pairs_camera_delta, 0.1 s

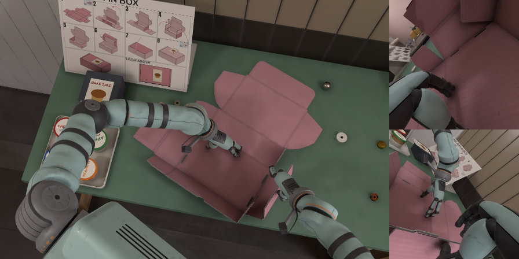R 223 150 1231, -9 16 98, -40 -91 11, 22, tips 16 16 90, 13 64 92, 5 37 63. L 87 67 1407, 2 37 93, -97 -22 11, 77, tips 11 7 104, 18 -85 106, 4 -80 104. Base. Camera 1347, 0 -37 -93

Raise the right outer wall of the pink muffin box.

R: position x=-29 y=-19 z=+2 rotation rx=+0.7 ry=-1.1 rz=-1.2 grip=-1 thumb thumb_x=+1 thumb_y=+1 thumb_z=+0 index index_x=+0 index_y=-1 index_z=-1 middle middle_x=+0 middle_y=+0 middle_z=+0 | L: position x=-3 y=+5 z=+12 rotation rx=-0.4 ry=-0.1 rz=+0.3 grip=+1 thumb thumb_x=+2 thumb_y=-2 thumb_z=+0 middle middle_x=+0 middle_y=-6 middle_z=+1 | base forward=+0 left=+0 turn_left=+0.0
